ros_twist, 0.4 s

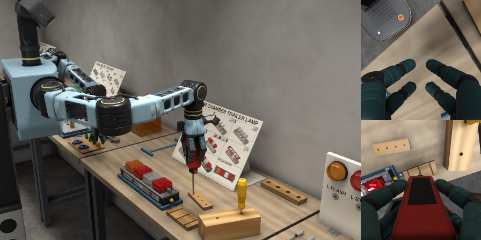R 470 -407 1104, 0 -1 -100, -20 -98 1, 34, tips 19 -25 130, 19 26 131, -19 26 131, -19 -25 130. L 332 204 972, 0 0 -100, 52 85 0, 13, tips 18 14 131, 19 -15 131, -19 -14 131, -19 15 131. Base. Camera -158 -1502 1666, 44 83 -33, 88 -47 -1

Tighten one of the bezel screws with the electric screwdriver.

right_twist: {linear: {x: -0.027, y: 0.229, z: 0.007}, angular: {x: 0.00, y: 0.00, z: 0.00}}
right_gripper: {position: 0.020}
right_thumb: {thumb_x: 0.000, thumb_y: 0.000, thumb_z: 0.000}
right_index: {index_x: 0.000, index_y: 0.000, index_z: 0.000}
right_middle: {middle_x: 0.000, middle_y: 0.000, middle_z: 0.000}
right_ring: {ring_x: 0.000, ring_y: 0.000, ring_z: 0.000}
left_twist: {linear: {x: 0.000, y: 0.000, z: 0.000}, angular: {x: 0.00, y: 0.00, z: 0.00}}
left_gripper: {position: 0.013}
left_thumb: {thumb_x: 0.000, thumb_y: 0.000, thumb_z: 0.000}
left_index: {index_x: 0.000, index_y: 0.000, index_z: 0.000}
left_middle: {middle_x: 0.000, middle_y: 0.000, middle_z: 0.000}
left_ring: {ring_x: 0.000, ring_y: 0.000, ring_z: 0.000}
cmd_vel: {linear: {x: 0.000, y: 0.000}, angular: {z: 0.000}}
